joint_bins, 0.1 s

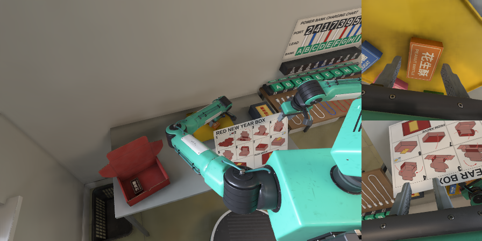R joints 94 27 -78 127 88 -99 91, 432 -46 1146, 22 3 -98, -15 99 0, 37. L joints 64 33 -82 83 56 -82 95, 670 222 839, 16 16 -97, -69 73 1, 69. Torso joints 702. Base. Camera -135 406 1872, 63 3 -78, -2 -100 -5

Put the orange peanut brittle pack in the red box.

128 128 128 128 128 128 128 86 127 127 128 126 127 129 127 160 128 128 128 128
